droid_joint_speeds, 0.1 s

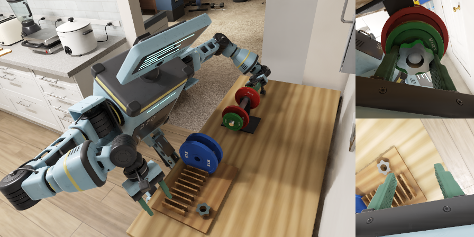R joints 139 73 -88 127 -90 86 -117, 463 -315 211, 35 7 -93, -12 -98 -12, 63. L joints 125 100 -129 81 0 97 -162, 308 495 99, 21 -98 -1, 80 16 58, 49. Torso joints 328. Base. Camera 875 -553 884, -59 52 -62, 73 67 -13

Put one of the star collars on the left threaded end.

[0.00, 0.00, 0.00, 0.01, 0.00, 0.00, 0.01, 0.43, 0.02, 0.03, 0.02, 0.03, -0.06, -0.03, -0.34, 0.43, 0.000, 0.000, 0.000, 0.00]
